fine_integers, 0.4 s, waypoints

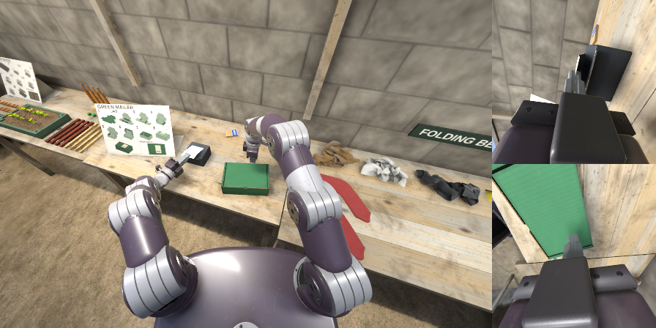R 577 -33 979, 7 -1 -100, 98 -16 7, 0. L 649 321 925, 86 -51 0, 0 0 -100, 0. Base. Head 0 51. Camera 21 2 1651, 62 0 -78, 0 -100 0
57724,-3272,97944,23570,19961,712,0,64884,32090,92540,-9040,15945,-15889,0,0,0,0,10,8986

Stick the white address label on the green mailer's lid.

58020,-1982,98040,22401,21229,813,0,61906,32627,96119,-9458,16150,-15699,0,10,23,3,-11,8989
